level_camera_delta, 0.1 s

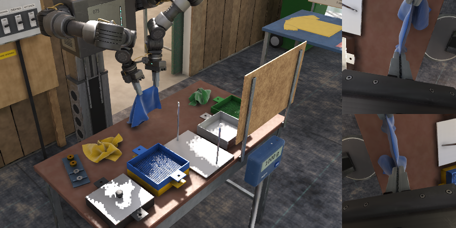R -147 869 1504, 29 96 -2, 70 -23 -68, 2. L -68 869 1584, 3 96 -29, -70 23 68, 2. Base. Camera 1049, 0 55 83, 100 -1 0

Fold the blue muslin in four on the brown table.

R510520492503500503498 L511520492503500504498 B500500500
